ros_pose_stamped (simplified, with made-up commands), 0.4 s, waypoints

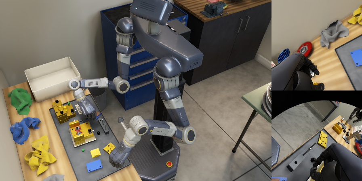R 410 -48 88, -2 6 -100, -25 97 6, 1, tips 15 36 124, 16 59 126, 6 45 63, -10 43 56, -22 42 51. L 425 354 195, 0 0 -100, -98 -17 0, 12, tips 15 -28 124, 15 -66 126, 6 -43 74, -10 -40 66, -22 -39 60. Base. Camera 638 915 1272, -34 -62 -71, -88 48 0
right_pose: {position: {x: 0.4101, y: -0.0480, z: 0.0877}, orientation: {x: 0.124, y: -0.992, z: -0.031, w: 0.004}}
right_gripper: {position: 0.0013}
right_thumb: {thumb_x: 0.0155, thumb_y: 0.0355, thumb_z: 0.1243}
right_index: {index_x: 0.0164, index_y: 0.0587, index_z: 0.1258}
right_middle: {middle_x: 0.0064, middle_y: 0.0450, middle_z: 0.0631}
right_ring: {ring_x: -0.0101, ring_y: 0.0429, ring_z: 0.0559}
right_little: {little_x: -0.0218, little_y: 0.0419, little_z: 0.0511}
left_pose: {position: {x: 0.4247, y: 0.3536, z: 0.1954}, orientation: {x: -0.766, y: 0.642, z: 0.000, w: 0.002}}
left_gripper: {position: 0.0115}
left_thumb: {thumb_x: 0.0152, thumb_y: -0.0279, thumb_z: 0.1245}
left_index: {index_x: 0.0153, index_y: -0.0656, index_z: 0.1258}
left_middle: {middle_x: 0.0064, middle_y: -0.0433, middle_z: 0.0743}
left_ring: {ring_x: -0.0099, ring_y: -0.0402, ring_z: 0.0665}
left_little: {little_x: -0.0216, little_y: -0.0392, little_z: 0.0599}
base: {forward: 0.0000, left: 0.0000, turn_left: 0.000}

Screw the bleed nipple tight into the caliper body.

right_pose: {position: {x: 0.4155, y: -0.0467, z: 0.0868}, orientation: {x: 0.243, y: -0.969, z: -0.032, w: 0.006}}
right_gripper: {position: 0.0000}
right_thumb: {thumb_x: 0.0169, thumb_y: 0.0456, thumb_z: 0.1213}
right_index: {index_x: 0.0177, index_y: 0.0486, index_z: 0.1225}
right_middle: {middle_x: 0.0064, middle_y: 0.0450, middle_z: 0.0629}
right_ring: {ring_x: -0.0102, ring_y: 0.0431, ring_z: 0.0556}
right_little: {little_x: -0.0211, little_y: 0.0411, little_z: 0.0510}
left_pose: {position: {x: 0.4245, y: 0.3534, z: 0.1956}, orientation: {x: -0.766, y: 0.642, z: 0.001, w: 0.002}}
left_gripper: {position: 0.0113}
left_thumb: {thumb_x: 0.0152, thumb_y: -0.0271, thumb_z: 0.1241}
left_index: {index_x: 0.0152, index_y: -0.0654, index_z: 0.1258}
left_middle: {middle_x: 0.0064, middle_y: -0.0432, middle_z: 0.0744}
left_ring: {ring_x: -0.0099, ring_y: -0.0403, ring_z: 0.0666}
left_little: {little_x: -0.0211, little_y: -0.0395, little_z: 0.0595}
